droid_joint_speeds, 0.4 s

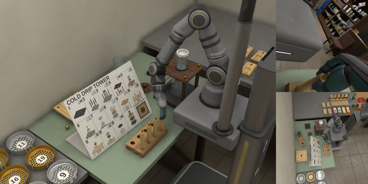R joints -6 20 21 136 44 48 -144, 221 199 125, -4 4 -100, -69 72 6, 14, tips 13 26 104, 17 52 106, 3 52 105. Torso joints 575. Base. Camera -425 1202 1237, 48 -61 -63, -79 -61 -1

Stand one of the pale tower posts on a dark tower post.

[0.02, -0.28, 0.01, 0.01, -0.04, 0.23, 0.16, 1.00, 0.000, 0.000, 0.000, 0.000, 0.000, 0.000, 0.000, 0.000, 0.000, 0.000, 0.000, 0.000, 0.000]
